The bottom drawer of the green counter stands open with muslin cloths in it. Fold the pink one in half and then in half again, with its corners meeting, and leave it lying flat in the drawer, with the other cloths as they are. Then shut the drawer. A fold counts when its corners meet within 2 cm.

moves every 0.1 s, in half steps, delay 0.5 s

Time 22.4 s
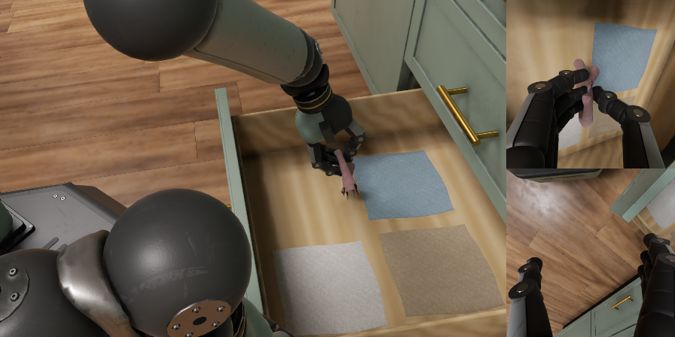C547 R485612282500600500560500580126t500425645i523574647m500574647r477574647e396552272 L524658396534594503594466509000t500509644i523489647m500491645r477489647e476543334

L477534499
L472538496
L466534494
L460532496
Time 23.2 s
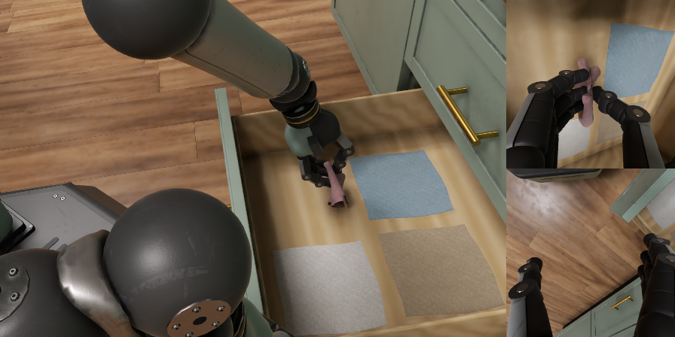C547 R485612282500600500560500580126t500425645i523574647m500574647r477574647e396552272 L518667395534594503594466509000t500509644i523489647m500491645r477489647e473546338

L473512497500500504500
L481510497
L488504500
hold
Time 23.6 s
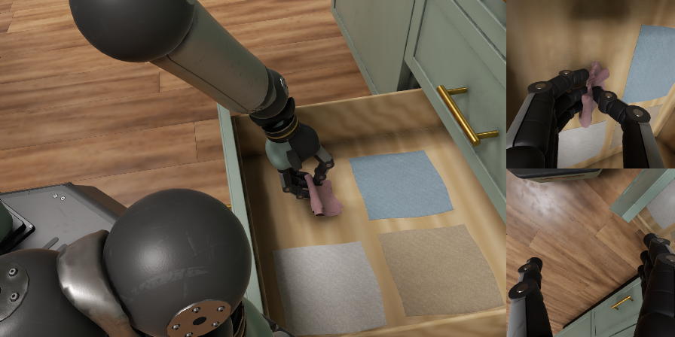C547 R485612282500600500560500580126t500425645i523574647m500574647r477574647e396552272 L510673395533594503594467509000t500509644i523489647m500491645r477489647e469548341

hold
hold
hold
Lt500509502i500497500m500494503r500497500
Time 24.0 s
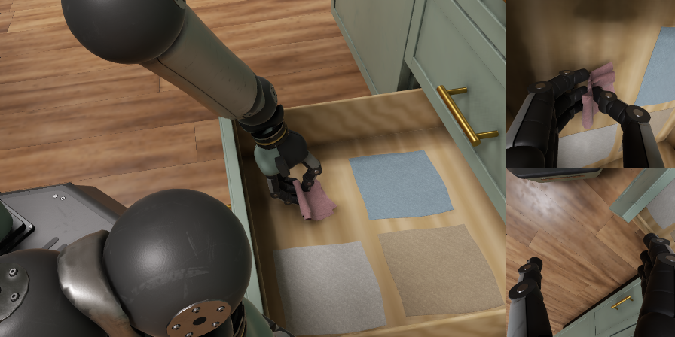C547 R485612282500600500560500580126t500425645i523574647m500574647r477574647e396552272 L505675394531595503595469509000t500509644i523489647m500491645r477489647e468549341

Lt500514502i500493500m500489503r500494500
Lt500520502i500490500m500483503r500490500
Lt500515501i500489500m500486501r500489500
Lt500512500i500488500m500489500r500488500
Lt500508499i500490500m500493499r500490500
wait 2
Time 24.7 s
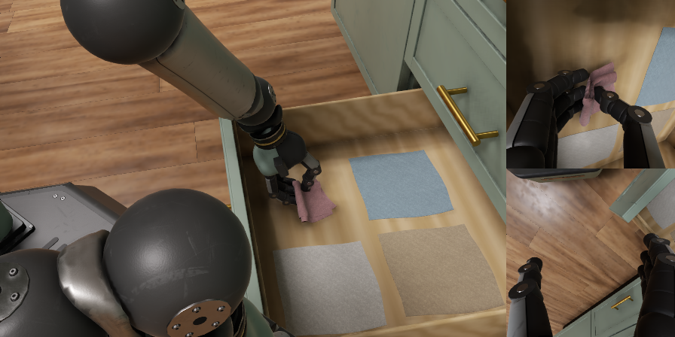C547 R485612282500600500560500580126t500425645i523574647m500574647r477574647e396552272 L505675394531595503595469509013t500516645i523485647m500485647r477485647e468549341

Lt500501500
hold
L500492500500500504500
L503478499500500512500
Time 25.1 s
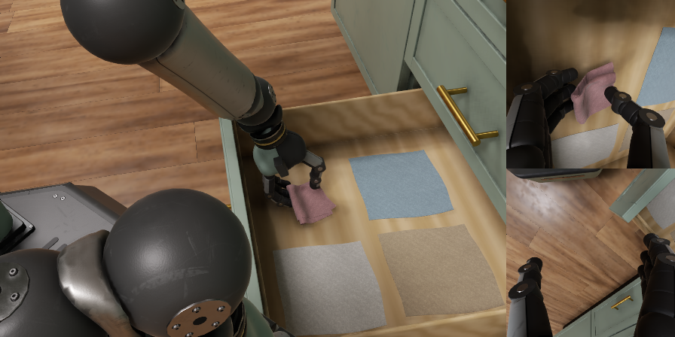C547 R485612282500600500560500580126t500425645i523574647m500574647r477574647e396552272 L505675394531595503595469509040t500530645i523472647m500472647r477473647e468549341

L508460498498500518500
L512446493499500523500
L511440486500500526500
L514442475498500525500
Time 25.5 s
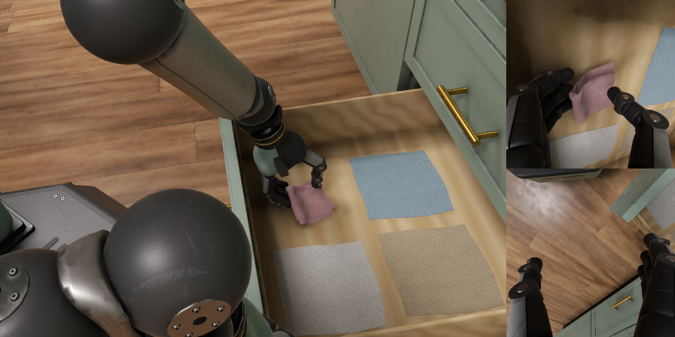C547 R485612282500600500560500580126t500425645i523574647m500574647r477574647e396552272 L505675394530595503595470509043t500532645i523470647m500470647r477470647e468549341

L513446473498500522500
L511454472497500519500
L507468481499500513500
L503484492
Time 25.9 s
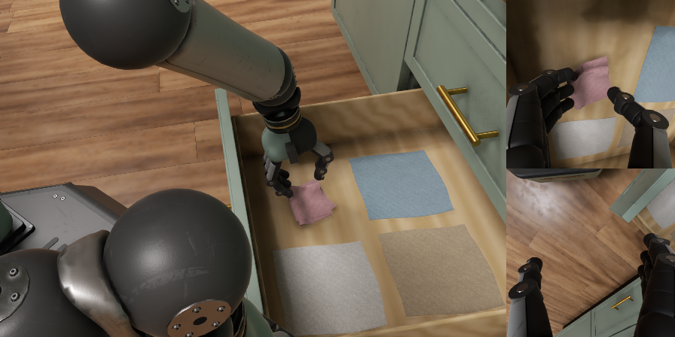C547 R485612282500600500560500580126t500425645i523574647m500574647r477574647e396552272 L507665392514599502599486509043t500532645i523470647m500470647r477470647e470546334

hold
hold
hold
hold
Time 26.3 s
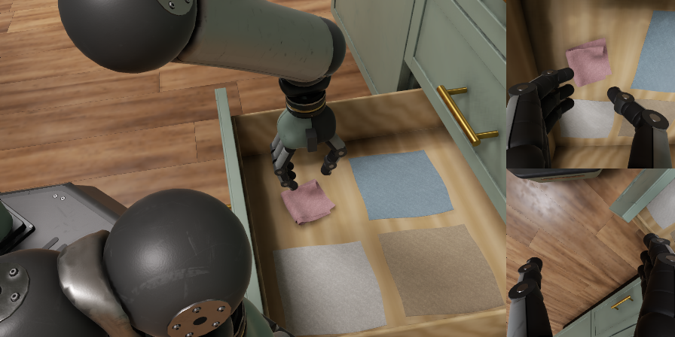C547 R485612282500600500560500580126t500425645i523574647m500574647r477574647e396552272 L509655387501600500600499509043t500532645i523470647m500470647r477470647e472544331

hold
L499500502
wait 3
L502502501502514501500t500497500i500504500m500504500r500504500
L505508503502530501500t500493500i500508500m500507500r500508500
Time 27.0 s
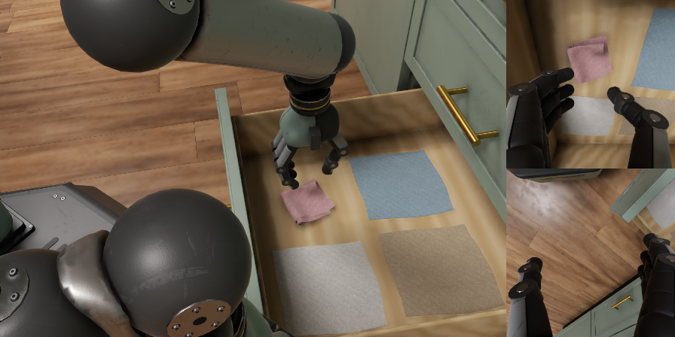C547 R485612282500600500560500580126t500425645i523574647m500574647r477574647e396552272 L509655387500600500600500509043t500532645i523470647m500470647r477470647e472544331

L509512504502546501500t500490500i500511500m500510500r500511500
L514514504502560501500t500488500i500512500m500511500r500512500
L516516505502566501500t500489500i500506500m500505500r500506500
L513516506502564501500t500495500i500506500m500505500r500505500
L513516506503564502500t500499500i500502500m500501500
